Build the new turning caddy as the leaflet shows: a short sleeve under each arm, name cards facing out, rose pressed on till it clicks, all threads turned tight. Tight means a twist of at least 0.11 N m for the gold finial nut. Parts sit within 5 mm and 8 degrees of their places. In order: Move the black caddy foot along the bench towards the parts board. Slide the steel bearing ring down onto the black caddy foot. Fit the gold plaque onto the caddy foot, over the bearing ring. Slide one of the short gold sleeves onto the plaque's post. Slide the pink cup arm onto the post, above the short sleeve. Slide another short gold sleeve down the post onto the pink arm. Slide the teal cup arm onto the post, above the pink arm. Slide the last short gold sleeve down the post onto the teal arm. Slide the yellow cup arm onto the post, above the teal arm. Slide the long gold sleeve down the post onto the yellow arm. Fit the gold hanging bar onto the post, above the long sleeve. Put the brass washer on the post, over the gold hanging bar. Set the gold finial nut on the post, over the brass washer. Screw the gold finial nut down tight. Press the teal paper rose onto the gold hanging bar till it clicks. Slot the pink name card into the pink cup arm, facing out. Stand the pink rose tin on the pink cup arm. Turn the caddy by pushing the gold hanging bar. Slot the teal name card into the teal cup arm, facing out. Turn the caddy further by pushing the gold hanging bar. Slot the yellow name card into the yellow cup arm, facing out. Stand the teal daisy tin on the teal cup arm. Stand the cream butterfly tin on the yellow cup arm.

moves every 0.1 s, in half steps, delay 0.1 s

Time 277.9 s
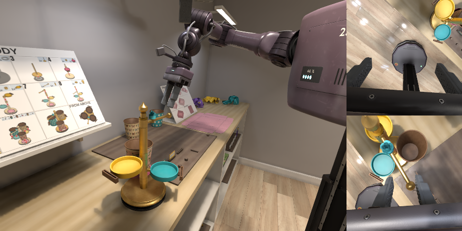C517 R498535399469593483452500588037e556468473 L507484321500600500489500599110e581420296

R539492535498488504500
R522526538496482505500
R508558537496476505500
R498580536496474505500
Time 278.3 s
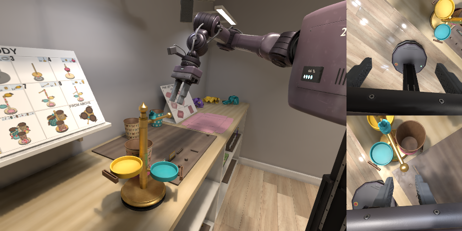C517 R504537407468592477442501582037e567472482 L507484321500600500489500599110e581420296

R491592536494472506500
R491594536494472506500
R493594536492472507500
R491594533492472507500
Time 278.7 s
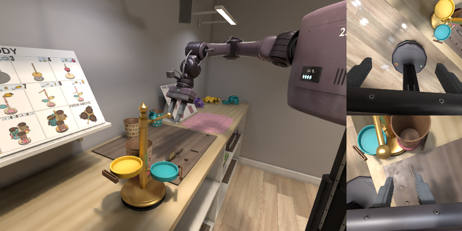C517 R502558415471589466426502567037e576481488 L507484321500600500489500599110e581420296

R488596528495472507500e489510497
R484596512495476507500
R477594493496480505500
R478582474498488504500
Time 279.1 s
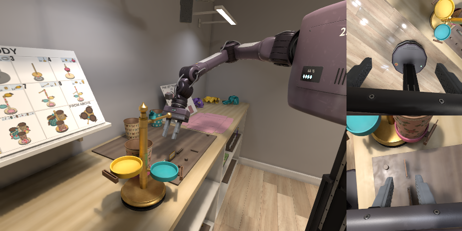C517 R499580420474586457414501552037e575485487 L507484321500600500489500599110e581420296

R479562464499494503500
R486538469
R493518476
R497506488
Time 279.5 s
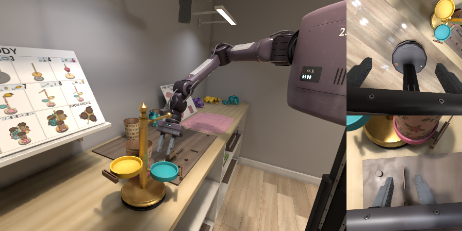C517 R494592415476586455412500547037e563489481 L507484321500600500489500599110e581420296

hold
hold
hold
R501508495
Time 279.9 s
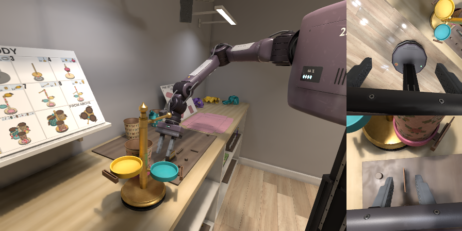C517 R494593413475586455412500548037e562489480 L507484321500600500489500599110e581420296

R500520493
R499532491498502501500
R499538491
R499534494500500500500
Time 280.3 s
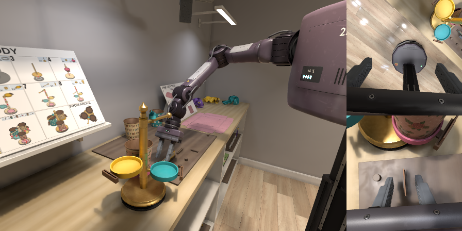C517 R493599412475585455413500548037e560491479 L507484321500600500489500599110e581420296

R500524493
R502510496
hold
R502498499
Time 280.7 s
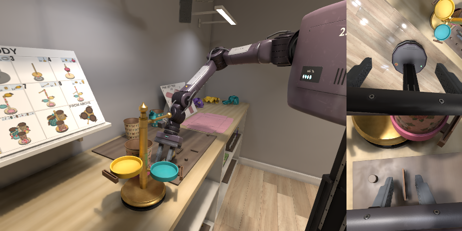C517 R493604411475586455412500548037e557494476 L507484321500600500489500599110e581420296

hold
R502498499500500500463
hold
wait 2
R503498498
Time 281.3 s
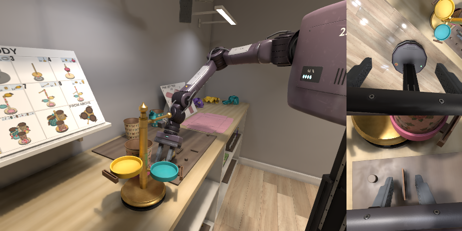C517 R493604411475586454412500548033e557494476 L507484321500600500489500599110e581420296

hold
hold
hold
R502496499
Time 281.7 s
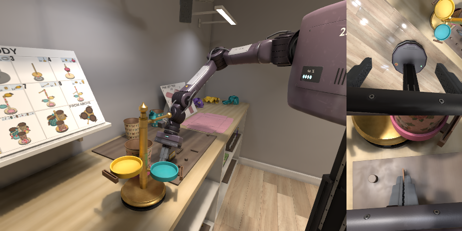C517 R493604411475586454412500548001e557494476 L507484321500600500489500599110e581420296

R502488499
R502476499e501486502
R503456498e507478508
R507436496e515474514
